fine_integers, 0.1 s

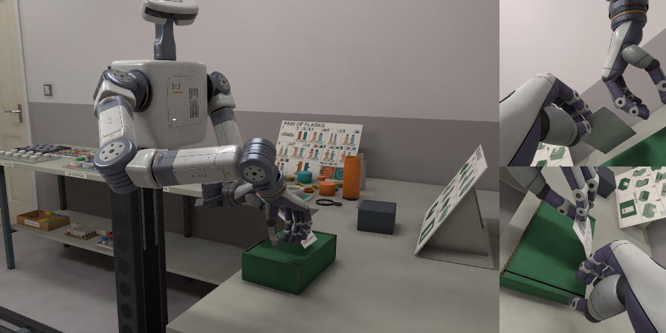R 619 -239 924, 0 -1 -100, 16 99 -1, 24, tips 15 27 124, 21 66 125, 4 66 125, -13 67 121, -28 69 110. L 567 -149 965, 88 3 -47, -47 6 -88, 0, tips 15 -41 124, 21 -52 125, 4 -51 125, -13 -46 120, -28 -50 109. Base. Camera 1060 -1052 1280, -53 82 -20, 84 55 0
61879,-23924,92429,2576,31282,-160,2439,1509,2693,12429,2091,6625,12511,412,6640,12489,-1279,6740,12133,-2805,6923,10951,56662,-14888,96517,-15157,15783,-8812,0,1522,-4068,12382,2146,-5227,12459,417,-5088,12518,-1250,-4583,12031,-2777,-4960,10929,0,0,0

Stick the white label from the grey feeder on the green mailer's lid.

61877,-23919,92423,2576,31283,-162,2399,1515,2702,12431,2143,6578,12561,412,6641,12469,-1282,6732,12136,-2798,6906,10950,56657,-14888,95838,-14864,15966,-8613,0,1430,-4998,12068,2082,-4591,12191,410,-4610,12246,-1209,-4537,12090,-2768,-4957,10929,6,1,0
